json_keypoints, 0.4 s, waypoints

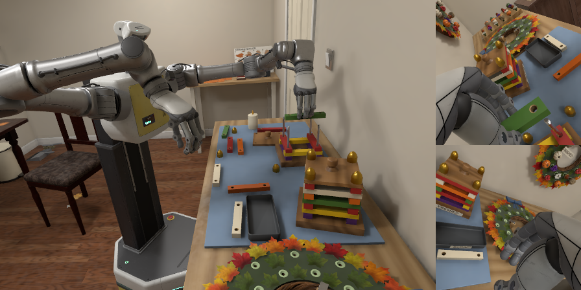R 544 -344 260, 0 0 -100, 98 -18 0, 30, tips 15 27 134, 25 73 135, 7 74 135, -11 74 132. L 735 101 213, 0 0 -100, -41 91 0, 19, tips 16 -33 134, 25 -68 135, 7 -68 135, -11 -67 131. Base. Camera 954 -881 558, -46 78 -42, 88 47 -8
{"right": {"points": [543.9, -343.3, 379.8, 519.7, -339.1, 259.7, 568.9, -347.9, 259.9], "thumb": [14.8, 27.3, 133.9], "index": [25.1, 73.1, 135.3], "middle": [6.7, 73.8, 135.5], "ring": [-11.4, 74.1, 131.7]}, "left": {"points": [735.6, 101.3, 333.3, 727.5, 118.8, 213.3, 743.5, 83.4, 213.4], "thumb": [15.6, -32.9, 134.2], "index": [25.4, -67.9, 135.3], "middle": [6.7, -68.2, 135.1], "ring": [-11.3, -67.3, 131.2]}, "base": [0.0, 0.0, 0.000]}

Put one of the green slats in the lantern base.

{"right": {"points": [543.7, -343.2, 379.9, 519.9, -339.2, 259.8, 568.5, -347.9, 260.0], "thumb": [15.2, 27.4, 134.0], "index": [25.1, 72.5, 135.3]}, "left": {"points": [733.7, 101.8, 323.4, 728.6, 112.5, 203.4, 738.5, 90.7, 203.4], "thumb": [17.7, -53.8, 127.0], "index": [23.8, -55.8, 131.4], "middle": [6.2, -63.4, 133.1], "ring": [-11.3, -64.4, 130.0]}}
